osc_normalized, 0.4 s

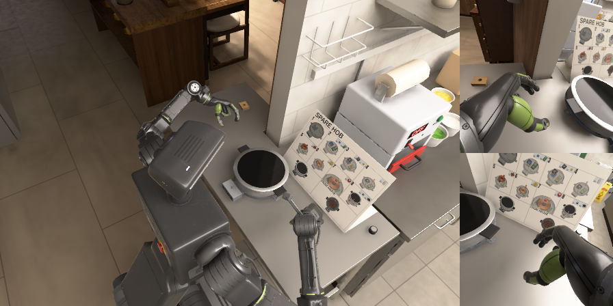R 430 -102 116, -3 36 -93, 100 9 0, 63, tips 15 8 124, 23 86 125, 6 86 125, -10 40 66, -21 39 59. L 460 451 124, 0 -72 -69, -100 -1 1, 62, tips 15 -8 125, 23 -85 125, 6 -86 125, -10 -40 66, -22 -40 59. Base. Camera -133 -484 1205, 35 54 -76, 85 -52 2

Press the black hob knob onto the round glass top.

[0.107, -0.565, -0.079, -0.167, -0.020, 0.085, -0.31, 0.000, 0.000, 0.000, 0.000, 0.000, 0.000, 0.000, 0.000, 0.000, 0.000, 0.000, 0.000, 0.000, 0.000, 0.000, 0.002, 0.105, -0.066, -0.035, -0.004, -0.003, -0.29, 0.000, 0.000, 0.000, 0.000, 0.000, 0.000, 0.000, 0.000, 0.000, 0.000, 0.000, 0.000, 0.000, 0.000, 0.000, 0.000, 0.000, 0.000]
